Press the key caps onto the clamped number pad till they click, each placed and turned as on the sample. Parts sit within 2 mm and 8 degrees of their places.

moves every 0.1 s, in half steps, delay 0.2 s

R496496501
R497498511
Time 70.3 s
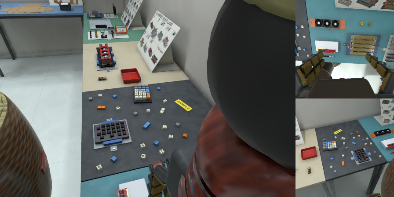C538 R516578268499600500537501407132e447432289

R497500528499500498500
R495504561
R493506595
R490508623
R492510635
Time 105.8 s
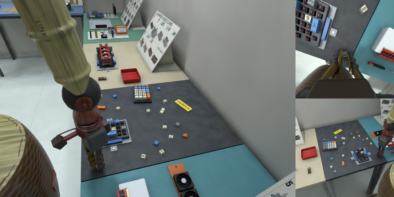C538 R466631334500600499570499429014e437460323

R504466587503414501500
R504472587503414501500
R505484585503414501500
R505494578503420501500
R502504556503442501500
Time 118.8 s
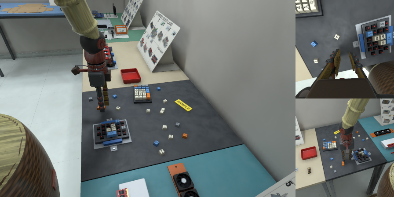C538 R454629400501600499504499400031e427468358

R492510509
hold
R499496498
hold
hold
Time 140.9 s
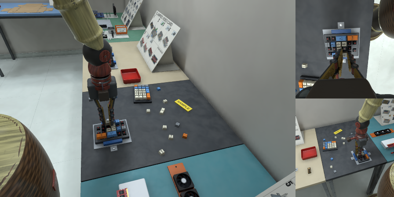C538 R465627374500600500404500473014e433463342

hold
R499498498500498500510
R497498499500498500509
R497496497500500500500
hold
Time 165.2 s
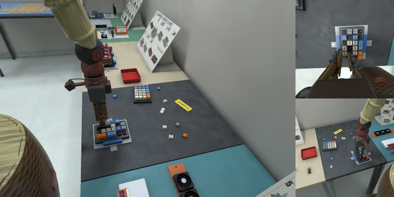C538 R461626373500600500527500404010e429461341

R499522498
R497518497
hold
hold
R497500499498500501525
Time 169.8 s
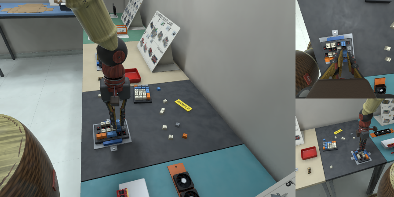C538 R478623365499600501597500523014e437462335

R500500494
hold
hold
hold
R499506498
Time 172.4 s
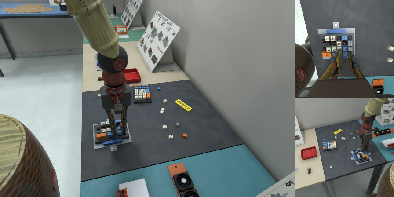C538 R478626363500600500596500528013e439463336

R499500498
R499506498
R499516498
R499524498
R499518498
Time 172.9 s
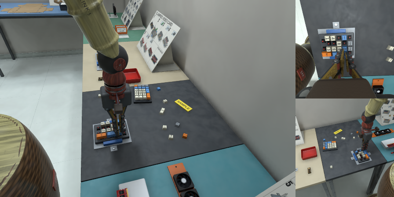C538 R478627363500600500596500528004e440464336

R499518498
hold
hold
hold
R502500499499502498525
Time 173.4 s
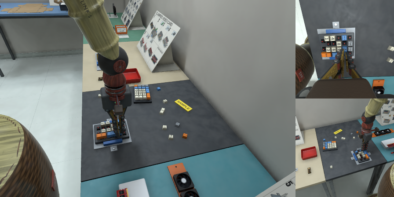C538 R478627363500600500596501528003e440465337

R511484501499504498500
R539472510499510498500
R567468518502516499500
R591484527502520499500
R603500531500524500500
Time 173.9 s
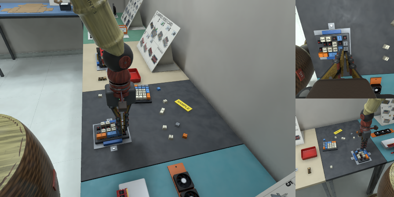C538 R486624366500600500598500522011e441464336

R610514533500526500500
R610520533499526498500
R605524531501526497500
R596524529501524497500
R568524520501516497500
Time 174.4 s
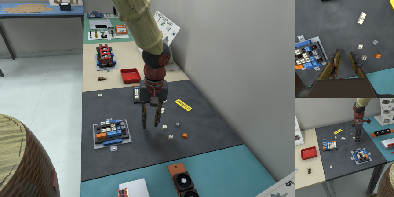C538 R513628375499600499600501500031e457475342

R539520510501510497500
R513510502
hold
R499496498
hold
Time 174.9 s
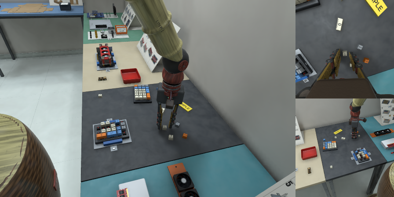C538 R523632378500600500600500491031e464482344

hold
R499506498500500500479
R499512496
hold
R499500498
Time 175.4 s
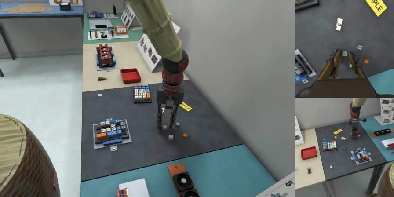C538 R523634378500600500600500491031e465483345

hold
hold
hold
hold
R497492497
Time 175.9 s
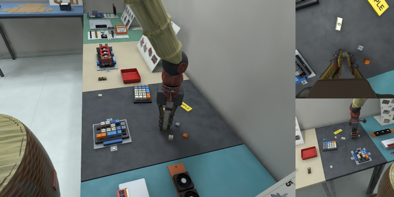C538 R523634378500600500600500491014e465483345

R492484496500502500495
R476472491500512500500
R454464488500524500500
R427460482500538500500
R401462476500550500500
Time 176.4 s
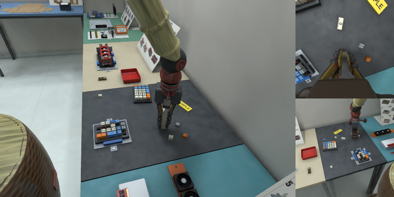C538 R519630377500600500599500483014e461479343

R383468471501562502500
R370474469501570502500
R365480469501572502500
R365486467501572502500
R369494467501570504500
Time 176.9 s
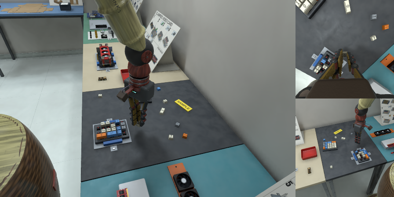C538 R490623370501600500576499435014e442465338

R379498471501566504500
R399502474501554504500
R424504481501540502500
R451508487499526503500
R474506492501514502500
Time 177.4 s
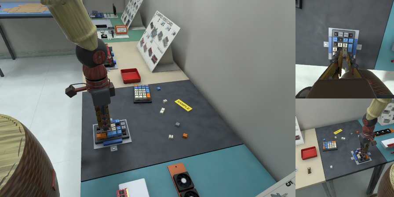C538 R462623363501600500533500406014e428459334

R491502497501506502500
hold
hold
hold
R499506496
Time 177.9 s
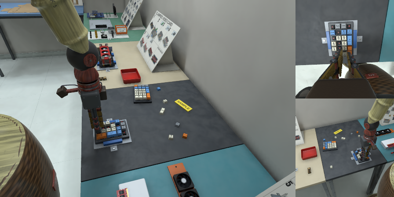C538 R459624363500600500527500404014e427459335

R499514496
R499512498
hold
R499498498
hold
hold
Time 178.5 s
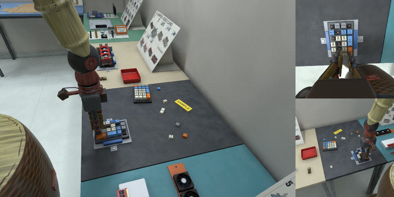C538 R459627363500600500527500404014e429460336

R499496498500500500510
R499496498500500500509
hold
hold
hold
hold
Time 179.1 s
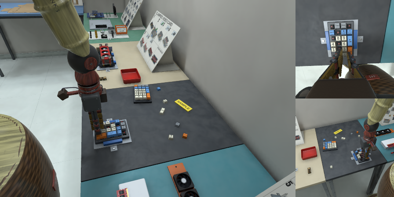C538 R459627363500600500527500404018e429460336

hold
hold
R499492498500500500484
R499488498
hold
hold
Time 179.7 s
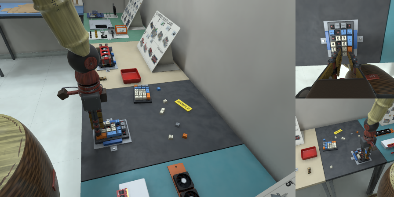C538 R459626363500600500527500404023e428460336

R499502496
R499506498
R499516498
R499522498
R497518497
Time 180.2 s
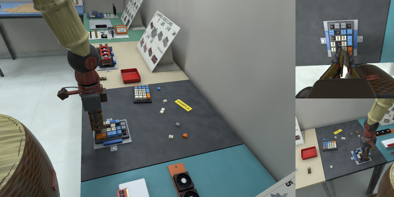C538 R459627363500600500527500404004e429461337

R499518496
hold
hold
R497500499500500500525
R496484506
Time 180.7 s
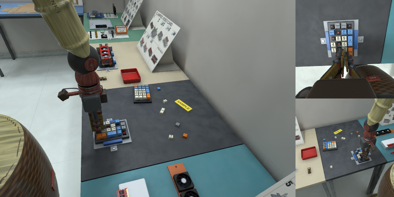C538 R459627363500600500527500404002e430461337

R490474533500502500500
R483470564502506499500
R476484599500508500500
R475496622500510500500
R473508635501510502500
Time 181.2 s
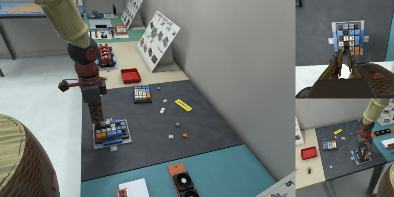C538 R456623375500600500524499403025e426460341

R472514638503512501500
R470518638503512501500
R471518636504512501500
R473520623504510501500
R478518606504508501500
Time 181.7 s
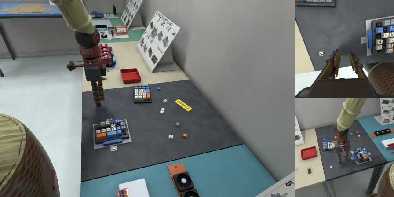C538 R449628410501600498514498401031e423469362

R483518571503506501500
R492512539
R497506509
hold
hold
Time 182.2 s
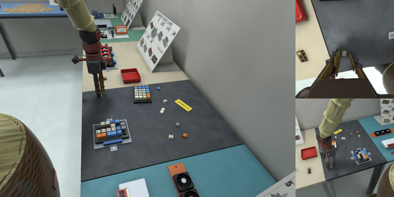C538 R446632427500600499510499401031e422476372

hold
hold
R498506501500500500479
R500512500
hold
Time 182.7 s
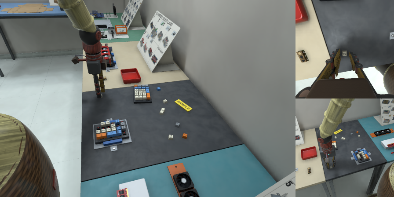C538 R446633427500600500510500401031e422476372

R499500498
hold
hold
hold
hold
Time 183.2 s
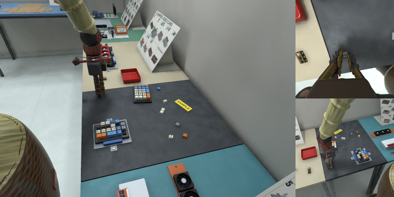C538 R446634427500600499510499401015e423477373

R501492496
R501484491502496499495
R505474477502482499500
R510466459500466500500
R516464434498446501500
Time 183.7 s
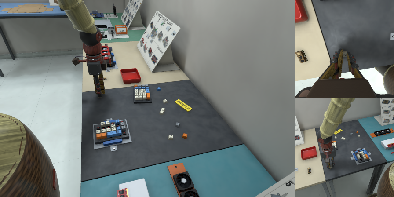C538 R446632425500600500515500401014e423475371

R524468412498426501500
R528474392498410501500
R531476382497400499500
R533480376499396498500
R533482377497394499500
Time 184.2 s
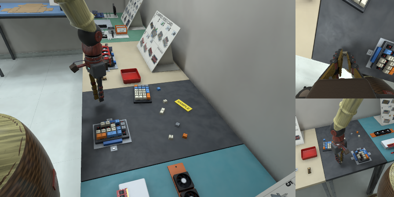C538 R453625403500600501573501431014e425466356

R530488381497398499500
R529492389497404497500
R524498408497422497500
R519502429497440499500
R510506454497462499500
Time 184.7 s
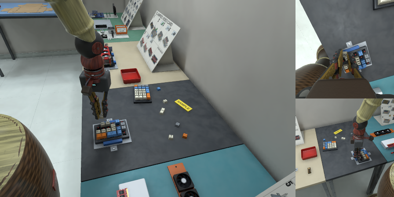C538 R460623375500600501600500508014e427460340

R505506475497478499500
R501504489
hold
hold
hold
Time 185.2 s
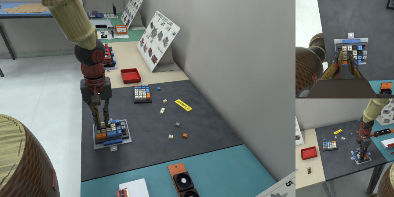C538 R462624369500600500596500527014e429460338

R499506496
R499514496
R499512496
hold
hold
hold
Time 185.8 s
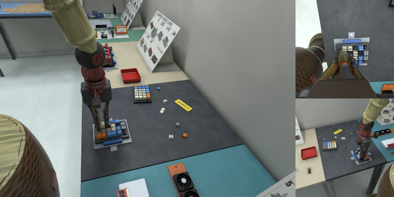C538 R462627368500600499596500527014e431462339

hold
R499498498500500500510
R499498498500500500509
hold
hold
hold
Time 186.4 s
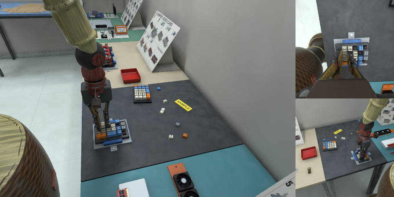C538 R462627369500600500596500527016e431462339

hold
hold
hold
R499492498500500500484
R499488498
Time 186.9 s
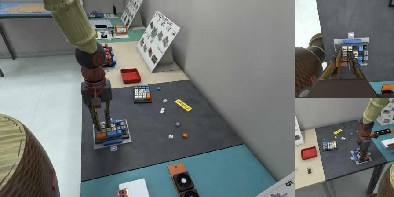C538 R462627369500600500596500527023e431462339

R499488498
hold
R499500498
R499506498
R499516498
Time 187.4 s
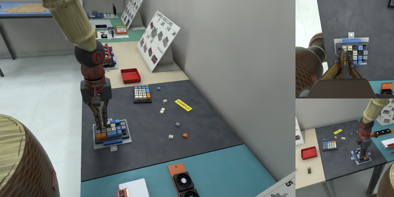C538 R462625368500600499596500527004e430461339

R499524498
R499518498
hold
R499518498
hold
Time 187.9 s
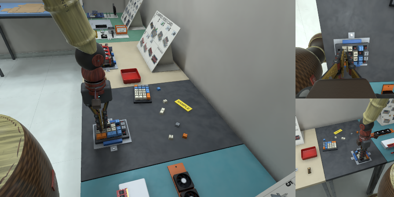C538 R462627369500600500596500527003e431462340

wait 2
R503500497502500499525
R513482496502502499500
R547472495502508499500
R580468493500514500500
R608482490500518500500
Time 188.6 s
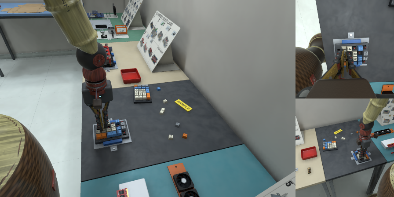C538 R464626369500600500596500526004e432461338

R623496491499520498500
R630508491499522498500
R630514491499522498500
R630518491499522498500
R630520491499522498500
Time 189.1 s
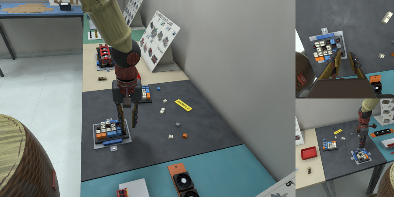C538 R493624367499600500600501510031e448467337

R628520492499522498500
R617522491499520496500
R584518493499514496500
R547514495501508496500
R516506499
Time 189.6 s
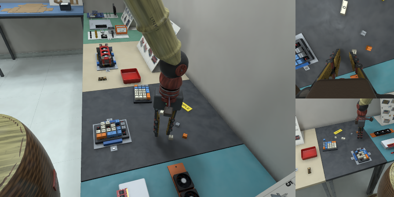C538 R525631365499600500600501491031e465480337

hold
hold
R501496497500500500500
R501498497
hold
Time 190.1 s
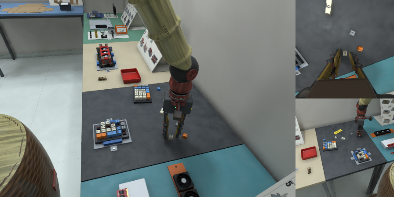C538 R528632365500600500599500489031e467482338

R499502498500500500479
R499508498
R499510498
hold
hold
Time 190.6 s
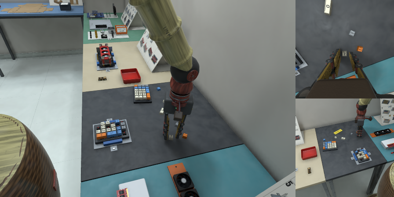C538 R529634365500600500599500489031e468483338

hold
hold
R499498496
R499496498
R497490499
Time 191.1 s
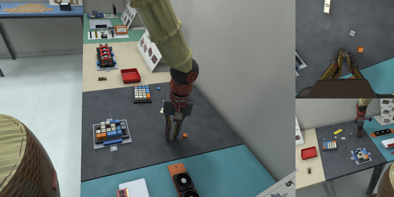C538 R529634365500600500599500489014e468483338

R485478501500508500496
R463464504500522500505
R432458510500540500500
R398462517500556500500
R376468520500568500500
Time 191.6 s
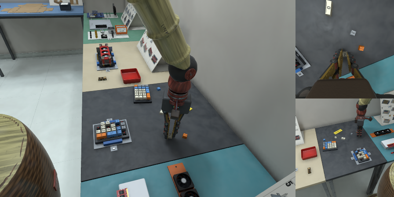C538 R524630366500600500598500479014e462477338

R366474523503576501500
R365478524503578503500
R364486522501578504500
R372490521501574504500
R384498519501566504500
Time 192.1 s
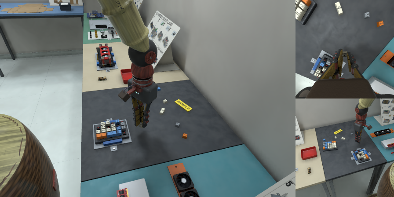C538 R493623372501600500567499426014e442465339

R412502514501552504500
R446508507501532502500
R475506502501516502500
R491502499
hold
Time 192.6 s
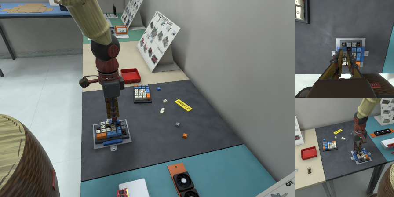C538 R470624376501600499528499404014e433463342

hold
hold
hold
R499506498
R499514498
R499514498
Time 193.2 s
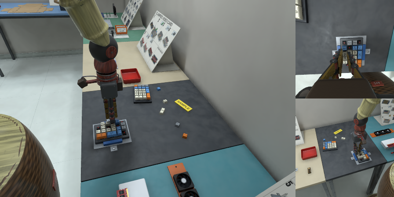C538 R470624376500600499527499404014e433463342

hold
hold
hold
hold
R499496498500498500510
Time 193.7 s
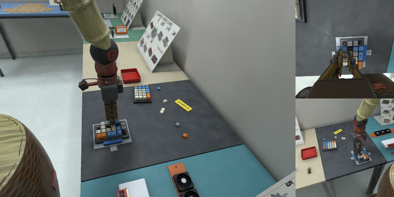C538 R470627376500600499527499404014e434464343

R499496498500498500509
hold
hold
hold
hold
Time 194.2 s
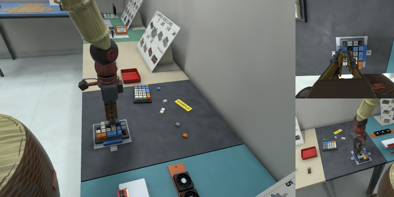C538 R470627376500600499528499404015e434464343

hold
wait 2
R499492496502500499484
R499488496
hold
hold
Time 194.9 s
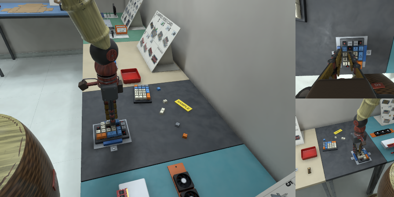C538 R470626376500600500528500404023e434464342

R497500499
R499506498
R499516498
R499524496
R499518496
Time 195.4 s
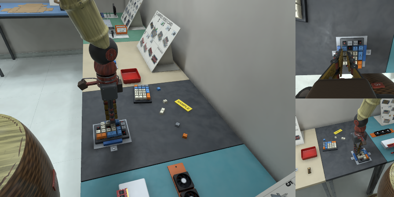C538 R470627376500600500528500404004e435464343

R499518496
hold
hold
R501500497500500500525
R506484500500496500500
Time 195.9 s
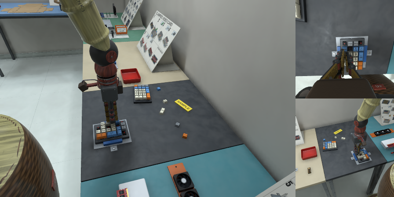C538 R470627376500600500528500404002e435465343

R527474512499486498500
R552474523499474498500
R580484539500460500500
R600498549500448500500
R614506557500442500500
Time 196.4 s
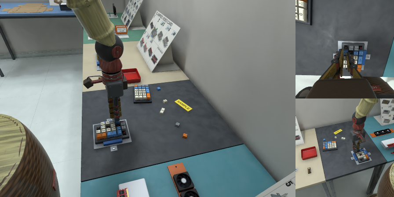C538 R477624380500600500540500408016e438465344

R613514555499442498500
R613516555501442497500
R611518554501444497500
R603518550501448497500
R588518543501456497500
